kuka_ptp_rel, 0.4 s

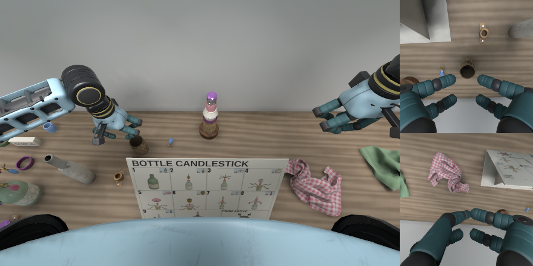R joints 54 89 -40 134 100 -100 -50, 332 -319 331, 0 0 -100, -9 100 0, 0, tips 1 1 132, 19 13 106, -19 13 106, -19 -13 105. L joints 58 67 -69 124 74 -88 -39, 392 249 191, 3 0 -100, 6 100 0, 30, tips 18 23 109, 19 -23 109, -19 -23 109, -19 23 109. Torso joints 777. Base. Head 0 60. Camera 117 1 680, 50 0 -87, 0 -100 0

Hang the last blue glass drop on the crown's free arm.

R: PTP_REL {A1 0.04, A2 0.35, A3 0.05, A4 0.31, A5 0.20, A6 0.18, A7 0.05}
L: PTP_REL {A1 -2.63, A2 -19.20, A3 -5.23, A4 -18.24, A5 -9.59, A6 3.86, A7 1.27}
